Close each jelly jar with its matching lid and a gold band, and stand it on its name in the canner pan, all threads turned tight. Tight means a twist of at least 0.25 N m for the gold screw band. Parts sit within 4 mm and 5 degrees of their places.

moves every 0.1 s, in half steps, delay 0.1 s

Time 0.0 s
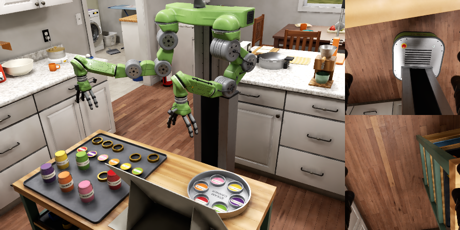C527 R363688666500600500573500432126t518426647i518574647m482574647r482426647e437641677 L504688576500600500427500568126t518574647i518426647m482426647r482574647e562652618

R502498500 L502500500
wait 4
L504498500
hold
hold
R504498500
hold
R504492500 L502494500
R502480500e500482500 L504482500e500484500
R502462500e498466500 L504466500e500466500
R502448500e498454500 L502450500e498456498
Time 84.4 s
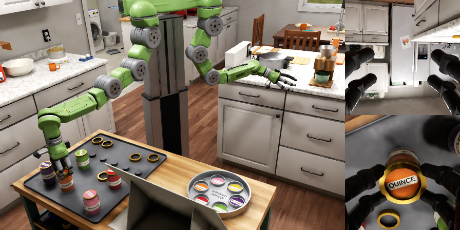C527 R375695508500600500438500579040t519473646i518528646m482528645r482472645e423624568 L675678676586534463540500592067t518542647i518458647m482458647r482542647e549656673

Ri503458480m503458480r503540482
Ri503458480m503458480r503540482
R502494504i503458480m503458480r503540482
Ri503458480m503458480r503540482
Ri503458480m503458480r503540482
R500494502i503458480m503458480r503540482
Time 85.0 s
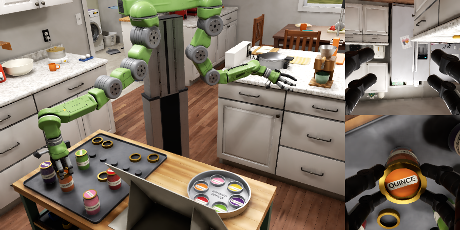C527 R375695508500600500438500579040t519473646i518528646m482528646r482472645e423625569 L675678676586535463540500592067t518542647i518458647m482458647r482542647e549656673

Ri503458480m503458480r503540482
Ri503458480m503458480r503540482
R500502504500516500500i503458480m503458480r503540482
R500506504500540500500i503458480m503458480r503540482
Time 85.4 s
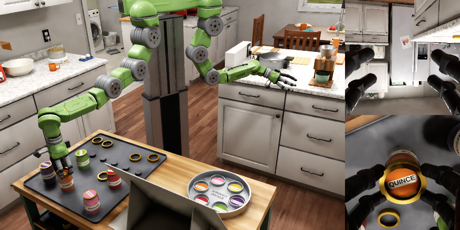C527 R375694508500600500438500579040t519473646i518528646m482528645r482472645e423624568 L675678676586535463540500592067t518542647i518458647m482458647r482542647e549656673

R500508502500570500500i503458480m503458480r503540482
R502508502500594500500i503458480m503458480r503540482
R504508504500608500500i503458480m503458480r503540482
R504508506500614500500i503458480m503458480r503540482
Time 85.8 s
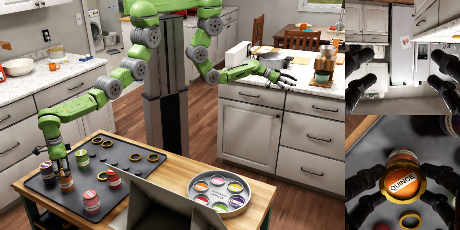C527 R375695508500600500487500599040t519473646i518528645m482528645r482472645e423626568 L675678676586535463540500592067t518542647i518458647m482458647r482542647e549656673

R504508504500614500500i503458480m503458480r503540482
R504508504500614498500i503458480m503458480r503540482
R504508504500614498500i503458480m503458480r503540482
R504508504500614500500i503458480m503458480r503540482
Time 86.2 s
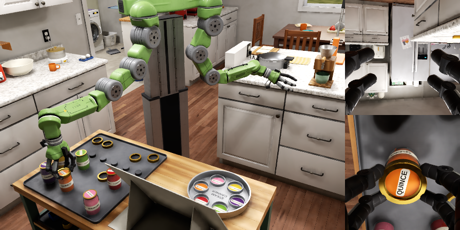C527 R375695508500600500554500584040t519473646i518528645m482528645r482472645e423628569 L675678676586535463540500592067t518542647i518458647m482458647r482542647e549656673

R504508502500614500500i503458480m503458480r503540482
R506508502500614500500i503458480m503458480r503540482
R504508502500614500500i503458480m503458480r503540482
R504508502500614500500i503458480m503458480r503540482
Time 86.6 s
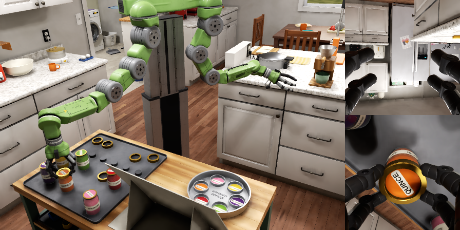C527 R375695508499600500600501509040t519473646i518528645m482528645r482472645e423630569 L675678677586534463540500592067t518542647i518458647m482458647r482542647e549656673

R504508502500612498500i503458480m503458480r503540482
R504508500500614498500i503458480m503458480r503540482
R502508500500614500500i503458480m503458480r503540482
R502508502500614500500i503458480m503458480r503540482
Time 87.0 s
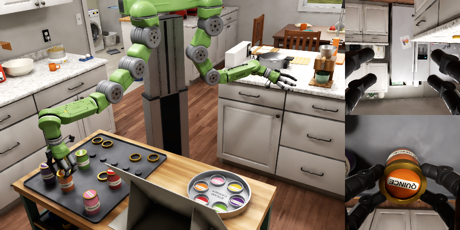C527 R376695508500600500576500435040t519473646i518528645m482528645r482472645e423631569 L675678677586535463540500592067t518542647i518458647m482458647r482542647e549656673

R502508502500614500500i503458480m503458480r503540482
R500508502500614500500i503458480m503458480r503540482
R500508502500614500500i503458480m503458480r503540482
R500508502500614498500i503458480m503458480r503540482
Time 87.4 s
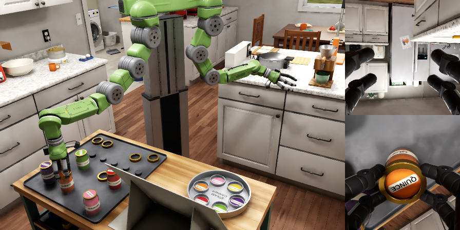C527 R376696508499600500507500400040t519473646i518528645m482528645r482472645e423632569 L675678677586535463540500592067t518542647i518458647m482458647r482542647e549656673

R500508502500614498500i503458480m503458480r503540482
R500508502500612500500i503458480m503458480r503540482
R500508502502582500500i503458480m503458480r503540482
R500508504502538500500i503458480m503458480r503540482
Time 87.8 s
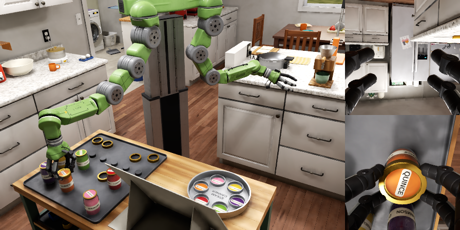C527 R376696508500600500435499424040t519473646i518528645m482528645r482472645e423632568 L675678677586535463540500592067t518542647i518458647m482458647r482542647e549656673

R500508504500510500500i503458480m503458480r503540482
Ri503458480m503458480r503540482
Ri503458480m503458480r503540482
Ri503458480m503458480r503540482
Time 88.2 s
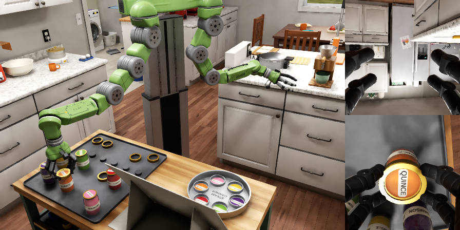C527 R375696508499600500428499431040t519473646i518528645m482528645r482472645e423633568 L675678677586535463540500592067t518542647i518458647m482458647r482542647e549656673

R500488504502494498500i503458480m503458480r503540482 L489500485500506500500
R502462504502484498500i503458480m503458480r503540482 L476500463500514500500
R506424500500454500500i503458480m503458479r503540482 L463500434500526500500
R518398501498414500500i503458480m503458479r503540482 L460502414500536500500
R540388502500388500500i503458480m503458480r503540482 L460504402498542500500
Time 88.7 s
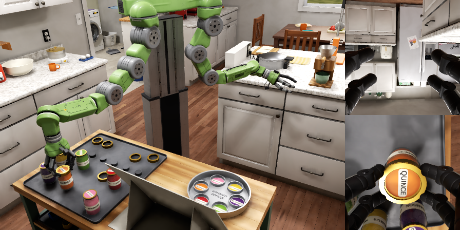C527 R376687508500600500445500417040t519473646i518528645m482528645r482472645e424631569 L669678666581535452551499586067t518542647i518458647m482458647r482542647e546656671

R564398501500380500500i503458480m503458480r503540482 L463506396498542500500
R586420498500380500500i503458480m503458480r503540482 L465504392498540500500
R600444499502380500500i503458480m503458480r503540482 L467502388500538500500
R610466497502378500500i503458480m503458480r503540482 L471500387500536500500
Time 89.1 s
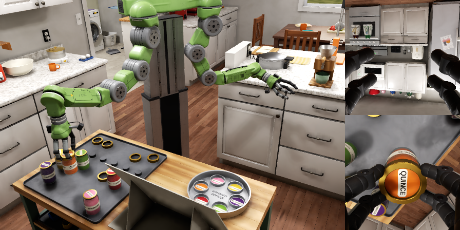C527 R390669507499600499524499403040t519473646i518528645m482528645r482472645e432629570 L661678644565534432572500569067t518542647i518458647m482458647r482542647e545656672

R614482497502378498500i503458480m503458479r503540482 L475500385498534500500
R616492499502378498500i503458480m503458479r503540482 L477500385498532500500
R616494499502378498500i503458480m503458480r503540482 L479500387498530500500
R618496499502378500500i503458480m503458480r503540482 L475502389500526500500
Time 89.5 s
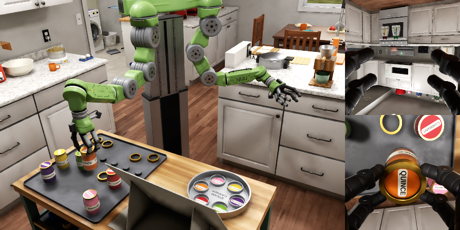C527 R409666506499600500583500445040t519473646i518528645m482528645r482472645e441628573 L655678622550534421585500553067t518542647i518458647m482458647r482542647e547657673

R618496499502378500500i503458480m503458480r503540482 L471502387500524502500
R618496499500380498500i503458480m503458479r503540482 L463500388498524502500
R616496499500380498500i503458480m503458479r503540482 L457498392498522500500
R614496499500380498500i503458480m503458479r503540482 L447500395500520500500
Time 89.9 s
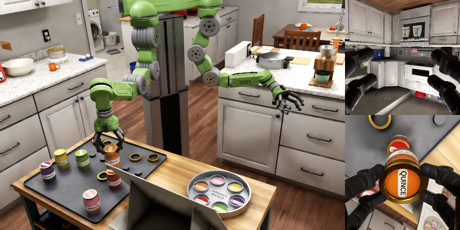C527 R436666505499600500593501537040t519473646i518528645m482528645r482472645e455626578 L648679596534534412593500536067t518542647i518458647m482458647r482542647e553657671

R614496499502380500500i503458480m503458480r503540482 L439500399500520500500
R614496499502382498500i503458480m503458480r503540482 L432498405498520500500
R612496499500382498500i503458480m503458479r503540482 L426498411498520500500
R612496499500382498500i503458480m503458479r503540482 L418500416500520500500
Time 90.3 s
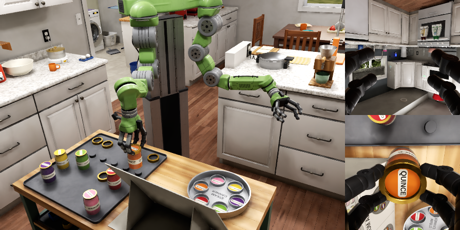C527 R460666505500600501534499594040t519473646i518528645m482528645r482472645e464622579 L635679575522534409597500523067t518542647i518458647m482458647r482542647e554657670

R614496499500382498500i503458480m503458479r503540482 L409498422500520500500
R614496499500380498500i503458480m503458479r503540482 L403498430498520500500
R614496499498380498500i503458480m503458479r503540482 L399498437498520500500
R612494499498382498500i503458480m503458479r503540482 L394500447500520500500
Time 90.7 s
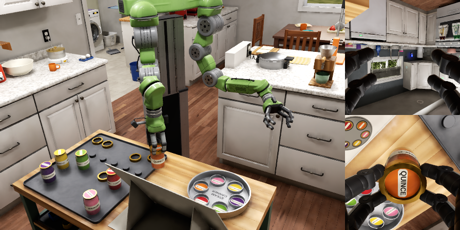C527 R480666504499600501461499592040t519473646i518528645m482528645r482472645e470619578 L618679561511534407599500512067t518542647i518458647m482458647r482542647e553657669

R612494499498382498500i503458480m503458479r503540482 L390498455500520500500
R612496499500382498500i503458480m503458479r503540482e549486478 L386498463498522500500
R612496499500382498500i503458480m503458479r503540482e551496474 L385498469498522500500
R600496499500396498500i503458480m503458479r503540482e547496478 L385500473500524502500
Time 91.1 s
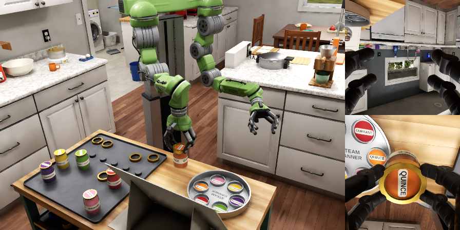C527 R506666503499600501402499522040t519473646i518528645m482528645r482472645e482615574 L593679550497534406600500496067t518542647i518458647m482458647r482542647e549659672

R580496500498418498500i503458480m503458479r503540482 L383498475500526502500
R548498502498450498500i503458480m503458479r503540482 L383498477498528500500
R518496503498478498500i503458480m503458479r503540482 L381500475498530500500
R500496502i503458480m503458479r503540482 L386498463500532500500
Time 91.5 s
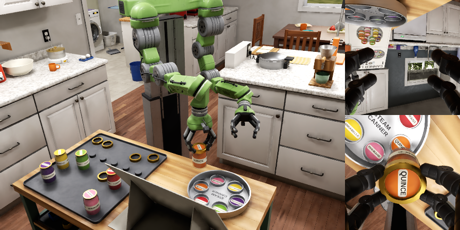C527 R521666502499600500404499472040t519473646i518528645m482528645r482472645e488613572 L569680544481534408598500479067t518542647i518458647m482458647r482542647e549659672

Ri503458480m503458479r503540482 L392498449500532500500
Ri503458480m503458479r503540482 L401500435500532500500
Ri503458480m503458479r503540482 L407500426500530502500
Ri503458480m503458479r503540482 L414498418500528502500
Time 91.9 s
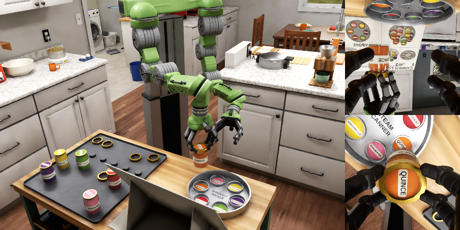C527 R520666502500600500404500471040t519473646i518528645m482528645r482472645e488614572 L547680533462534414591500459067t518542647i518458647m482458647r482542647e552659660

Ri503458480m503458479r503540482 L418498414500524500500
Ri503458480m503458479r503540482 L422498410500520500500
Ri503458480m503458479r503540482 L424496408500514500500
Ri503458480m503458479r504540482 L436496419
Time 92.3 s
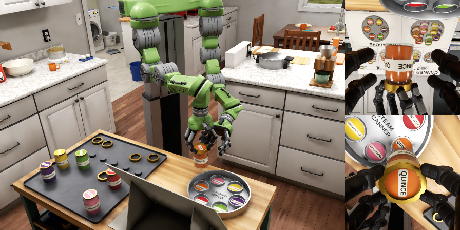C527 R521666502500600500404500471040t519473646i518528645m482528645r482472645e488614572 L530680515448534421584501445067t518542647i518458647m482458647r482542647e552654639

Ri503458480m503458479r504540482 L451496434500502498500
Ri503458480m503458479r504540482 L472496461
Ri503458480m503458479r504540482 L489494483
Ri503458480m503458479r504540482
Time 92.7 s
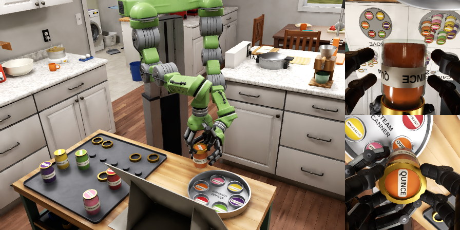C527 R520666502500600500404500471040t519473646i518528645m482528645r482472645e488614572 L521680503447534423582500443067t518542647i518458647m482458647r482542647e551650629

Ri503458480m503458479r504540482
Ri503458480m503458479r504540482 L502498504
Ri503458480m503458479r504540482
Ri503458480m503458479r504540482
